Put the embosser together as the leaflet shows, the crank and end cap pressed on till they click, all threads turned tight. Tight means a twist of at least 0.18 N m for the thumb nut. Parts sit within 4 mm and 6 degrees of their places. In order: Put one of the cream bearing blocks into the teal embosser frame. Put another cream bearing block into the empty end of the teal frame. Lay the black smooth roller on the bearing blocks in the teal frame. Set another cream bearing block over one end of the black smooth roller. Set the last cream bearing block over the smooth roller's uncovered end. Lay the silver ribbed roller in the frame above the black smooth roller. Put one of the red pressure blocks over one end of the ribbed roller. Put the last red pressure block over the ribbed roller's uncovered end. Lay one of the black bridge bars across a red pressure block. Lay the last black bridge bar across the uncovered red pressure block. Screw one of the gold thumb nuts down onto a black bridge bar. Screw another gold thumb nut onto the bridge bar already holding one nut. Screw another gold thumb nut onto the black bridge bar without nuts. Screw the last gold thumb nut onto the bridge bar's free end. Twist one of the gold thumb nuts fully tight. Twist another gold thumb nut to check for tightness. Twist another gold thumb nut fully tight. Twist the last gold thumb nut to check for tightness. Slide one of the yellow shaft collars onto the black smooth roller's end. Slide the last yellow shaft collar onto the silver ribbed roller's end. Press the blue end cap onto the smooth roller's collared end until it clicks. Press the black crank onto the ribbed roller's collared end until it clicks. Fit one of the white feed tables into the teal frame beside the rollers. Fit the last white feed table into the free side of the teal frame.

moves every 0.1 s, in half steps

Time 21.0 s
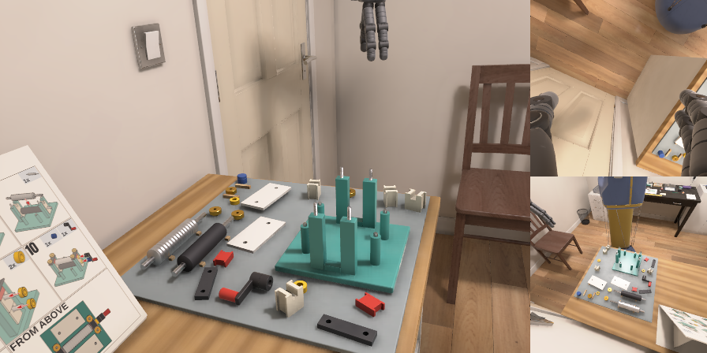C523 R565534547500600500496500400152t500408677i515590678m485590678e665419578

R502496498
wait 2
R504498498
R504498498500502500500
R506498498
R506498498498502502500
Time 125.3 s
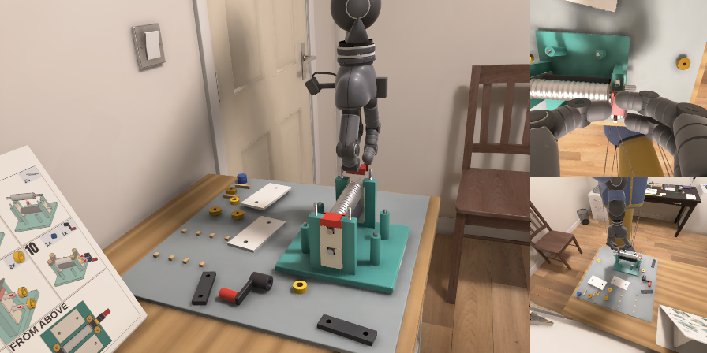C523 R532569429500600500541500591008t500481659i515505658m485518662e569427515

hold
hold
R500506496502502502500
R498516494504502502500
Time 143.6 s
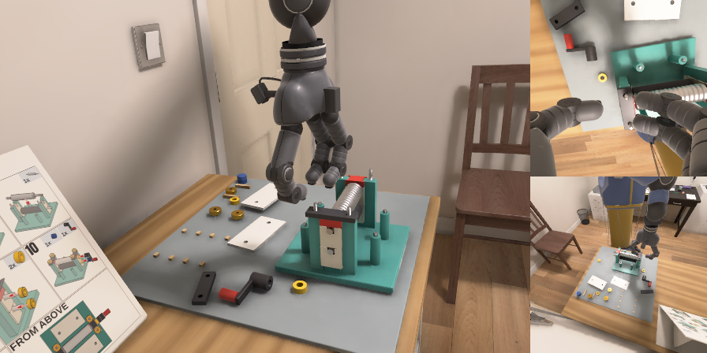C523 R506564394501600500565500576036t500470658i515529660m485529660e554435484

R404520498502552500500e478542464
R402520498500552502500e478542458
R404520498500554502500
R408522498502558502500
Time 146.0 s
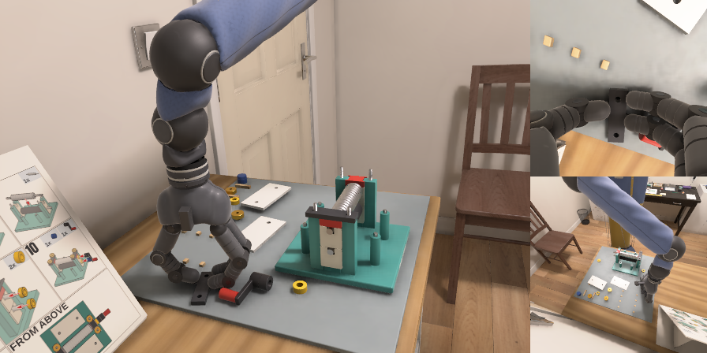C523 R465600395500600501599500490016t500479659i515517660m485517660e542474462

Rt500499500i500499500m500499500
Rt500501499i500498499m500498499
Rt500502498i500498498m500498498
Rt500504498i500497499m500497499
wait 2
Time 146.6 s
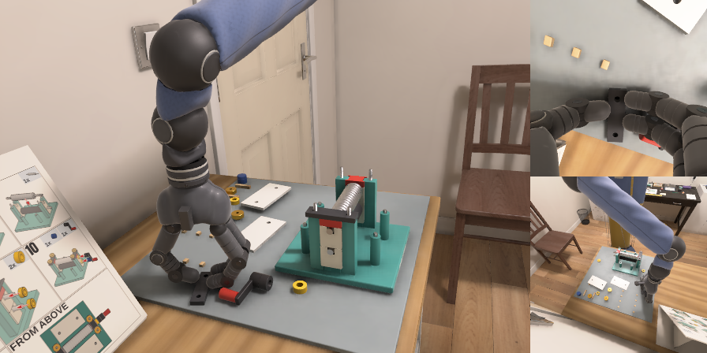C523 R465600395500600501599500490015t500479659i515516660m485516660e542474462

R506466500500494500500e502476496
R512436504500486500500
R530426516500476500500
R552440528500466500500t500505498i500496498m500496498
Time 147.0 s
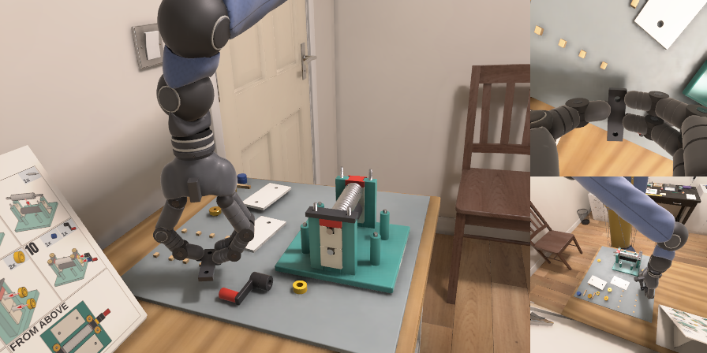C523 R469589398499600501600501504014t500479659i515516660m485516660e543465467

R566450536500460498500
R576460540500458498500t500506497i500495498
R582464542500458498500
R584464544500458498500t500507496i500494497m500494497
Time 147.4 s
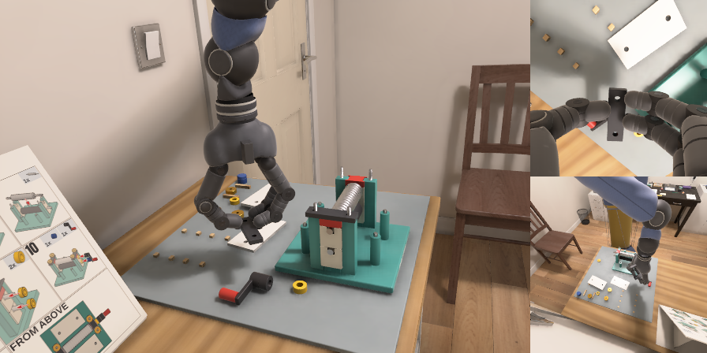C523 R485580407499600500594501534014t500479659i515516661m485516660e548453484

R582462544500460498500
R584462544500460496500e530452562
R584462544500460496500
R584464544502458498500
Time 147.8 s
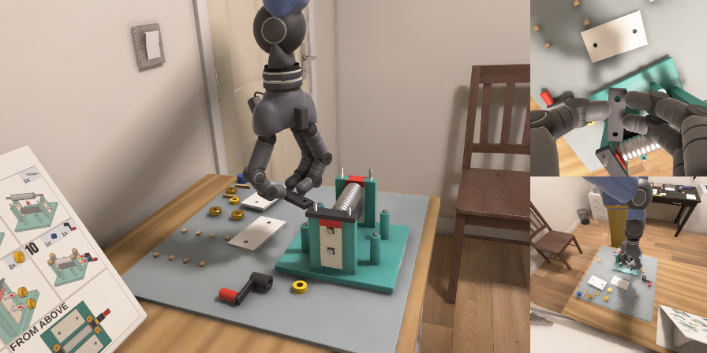C523 R501573415499600500582501558014t500479659i515516660m485516660e556441499

R584464546500458498500
R582462544500460498500
R582462544500460498500
R578468542500460496500e540466550
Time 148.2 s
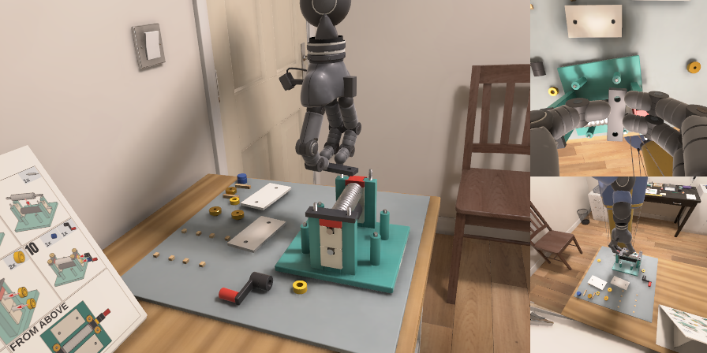C523 R519566425499600500560501580014t500479659i515516660m485516660e565433513

R562486532500464496500
R542504520502472498500
R522508508502484498500
hold
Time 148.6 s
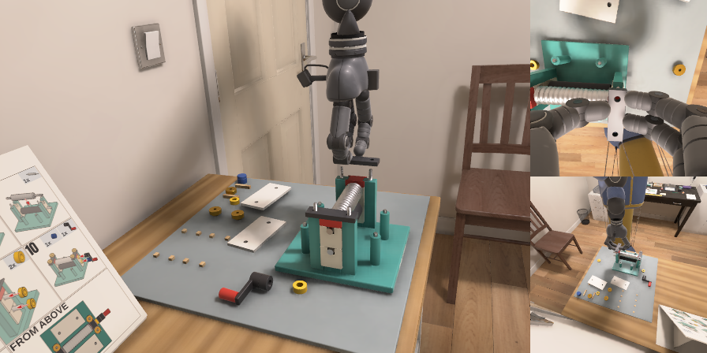C523 R529566430500600500542500591014t500479659i515516660m485516660e569430518

hold
hold
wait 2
R500506498500500498500
R500516498
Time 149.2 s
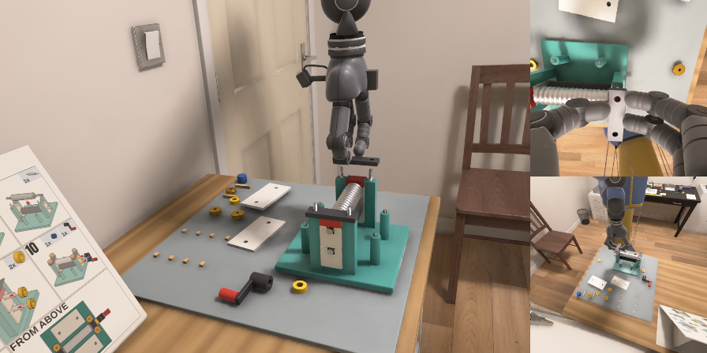C523 R529566430501600500542500591014t500479659i515516660m485516660e569430518

R500518498
R502512498
hold
hold
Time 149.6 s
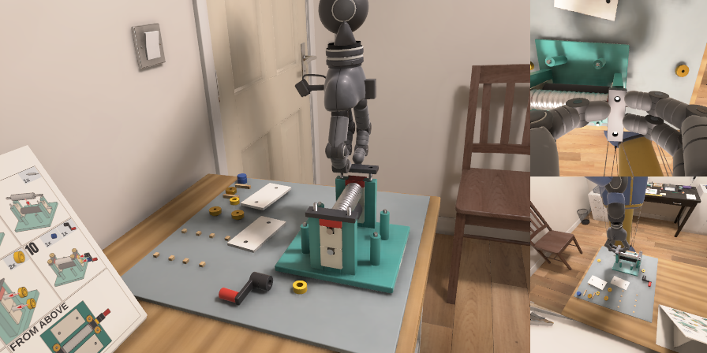C523 R528569430501600500542499591014t500479659i515516660m485516660e568432518

R502498498
hold
hold
R502506500
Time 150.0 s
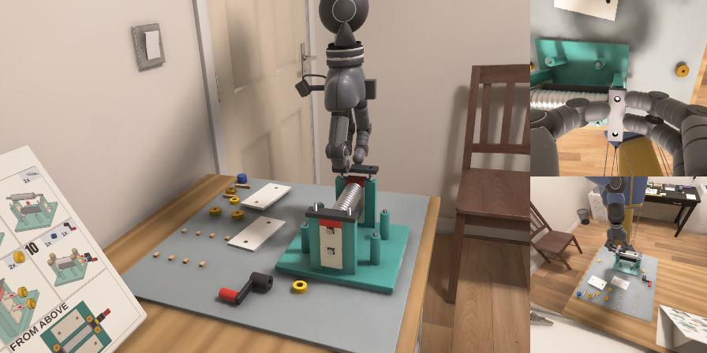C523 R528570430501600500542499591014t500479659i515516660m485516660e568433518

R504514500
R504516500
R502512498
R502506498
